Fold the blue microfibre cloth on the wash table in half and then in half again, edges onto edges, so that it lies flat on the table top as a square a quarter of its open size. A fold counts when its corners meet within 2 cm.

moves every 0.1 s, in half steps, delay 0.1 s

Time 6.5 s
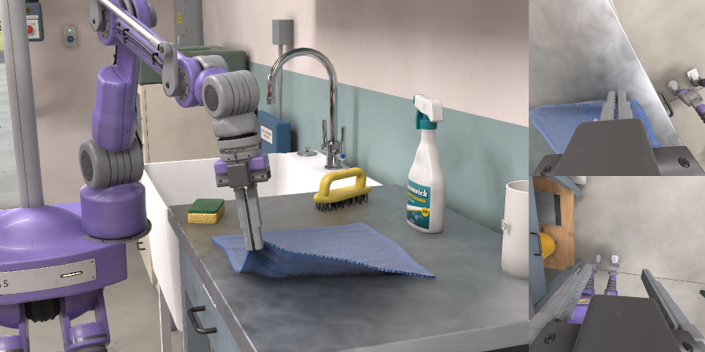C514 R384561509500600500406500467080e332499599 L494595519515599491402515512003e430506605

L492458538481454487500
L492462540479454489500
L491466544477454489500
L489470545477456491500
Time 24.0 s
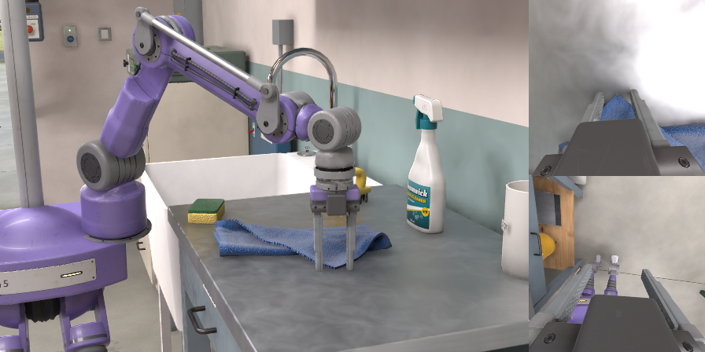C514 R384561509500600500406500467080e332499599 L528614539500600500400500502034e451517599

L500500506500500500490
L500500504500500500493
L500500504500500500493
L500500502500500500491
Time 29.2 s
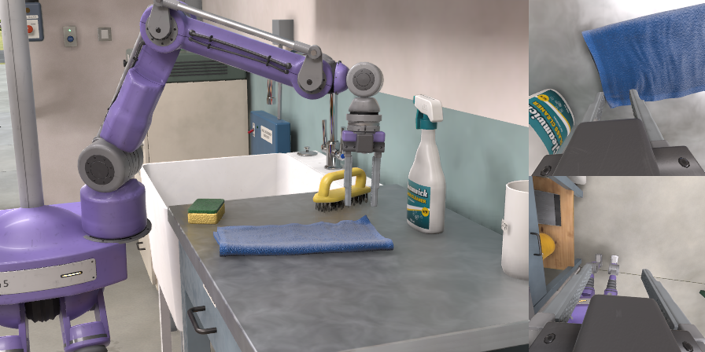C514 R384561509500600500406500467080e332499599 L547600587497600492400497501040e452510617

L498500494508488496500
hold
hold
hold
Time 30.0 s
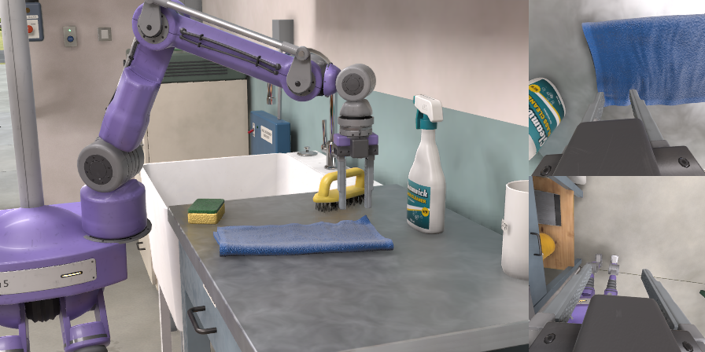C514 R384561509500600500406500467080e332499599 L542601587500600500400500491040e448509616

L426522536500502500500
L428522536500502500510
L442522529502502502500
L461522520502502502500
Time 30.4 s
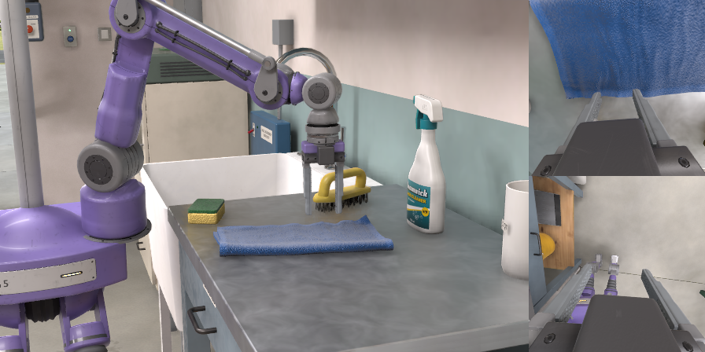C514 R384561509500600500406500467080e332499599 L527606595501600500400501492050e437504620

L477524511
L488528505
L496530502
L498528500500500500496
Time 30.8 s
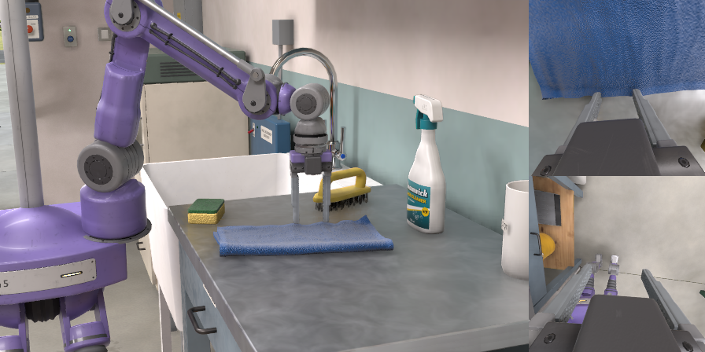C514 R384561509500600500406500467080e332499599 L522611597500600500400500493050e434503620

L496518498
L492506498500500500490
L490506495
L492506496500500500490
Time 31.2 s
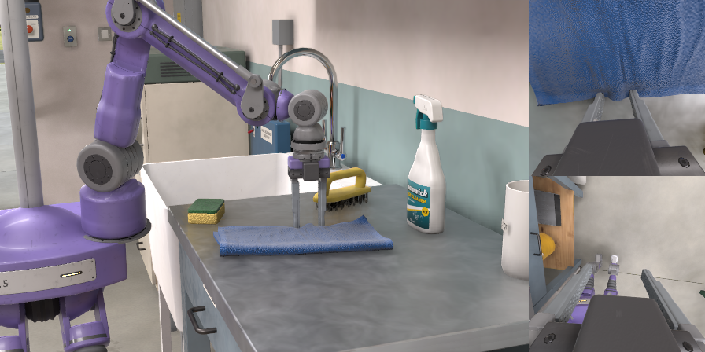C514 R384561509500600500406500467080e332499599 L521613597500600500400500493039e435503620

L490506495500502500490
L492506498
L496506498500500500503
L498502498
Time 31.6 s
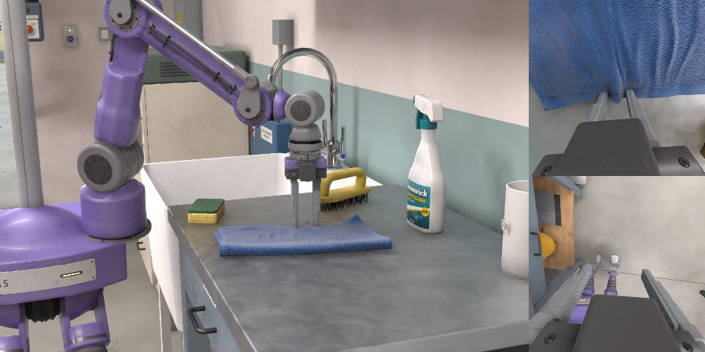C514 R384561509500600500406500467080e332499599 L519613596500600500400500493029e434503620

L498488498
L502470498
L514452495
L529444488500498500500
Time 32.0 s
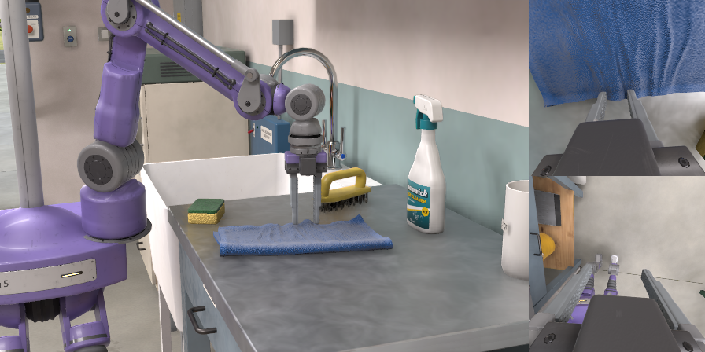C514 R384561509500600500406500467080e332499599 L520609596500600500400500493032e432502621

L558458475500494500500
L584476467500490500500
L594486463500490500500
L590488465500490498508
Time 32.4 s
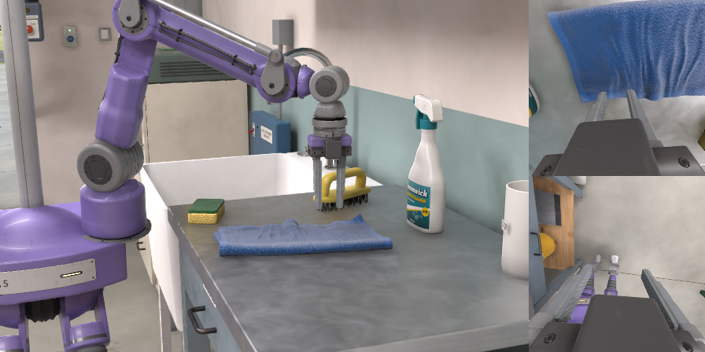C514 R384561509500600500406500467080e332499599 L534601590499600500401499488032e438504619

L568492472500492498500
L545494481
L523498489
hold
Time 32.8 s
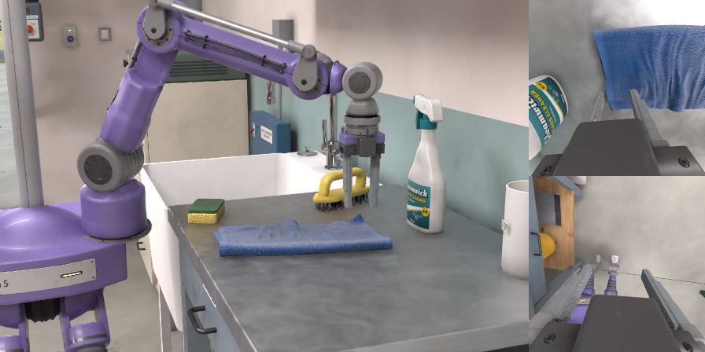C514 R384561509500600500406500467080e332499599 L547599585500600500401500484040e451510615

L500500500
hold
L500500502500498500500
hold
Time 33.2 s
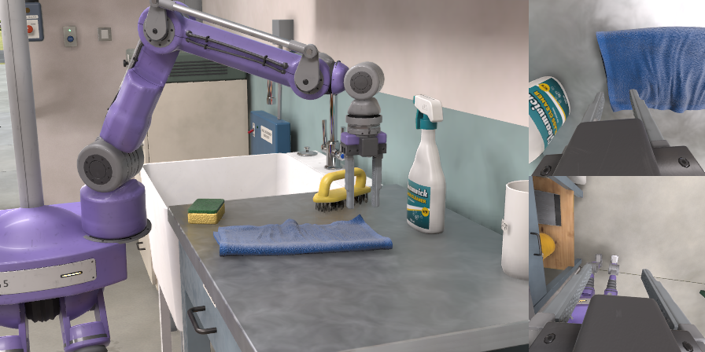C514 R384561509500600500406500467080e332499599 L547599585500600500401500484040e451511615

hold
hold
L484500501500496500500
L464500504500492502500
L437500508502486502500
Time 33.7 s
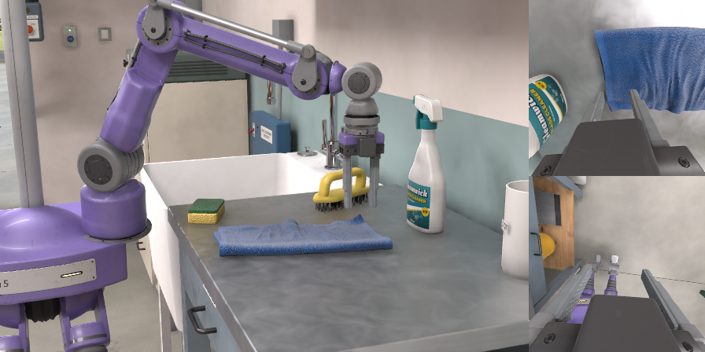C514 R384561509500600500406500467080e332499599 L545600585500600500402500481040e450510615

L417500513504480502500
L405502514506476504500
L401502514506474504500
L401502514504474504500
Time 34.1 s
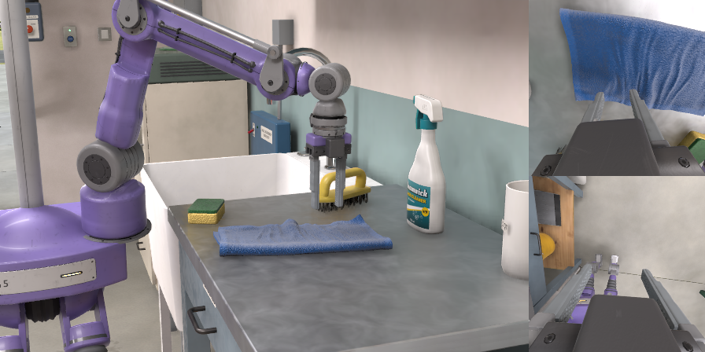C514 R384561509500600500406500467080e332499599 L527600588497600503406499466040e438505618

L401502514504474504500
L401502514506476504500
L401502514506476504500
L401500512506474504500
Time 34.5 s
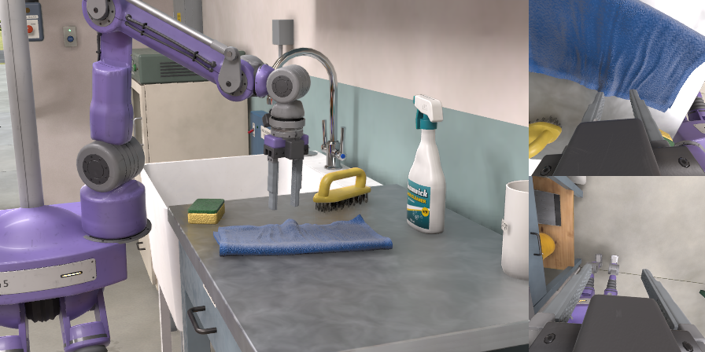C514 R384561509500600500406500467080e332499599 L505600591495600506414498449040e423500623

L401500514506474502500
L403502514506476502500
L411502513506478502497
L431502510504482502500
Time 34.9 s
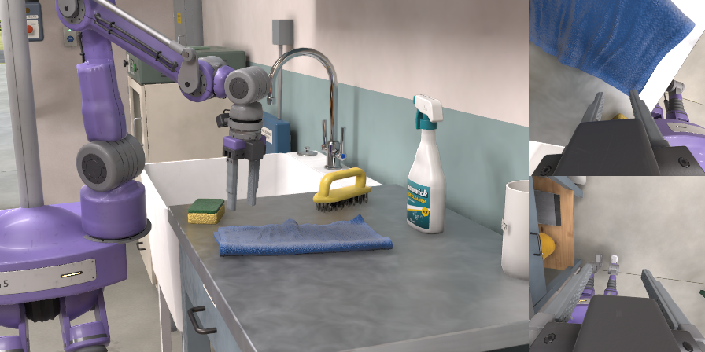C514 R384561509500600500406500467080e332499599 L484600594492599509425500434040e407499631

L453502507502488502500
L478500503502494502500
L494500500
hold
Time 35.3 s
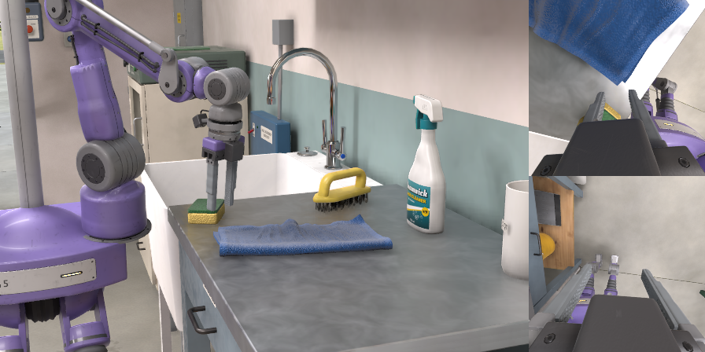C514 R384561509500600500406500467080e332499599 L476601595491599510431500428037e399500636

hold
hold
hold
L500516500498500498500
L502534498496500498500
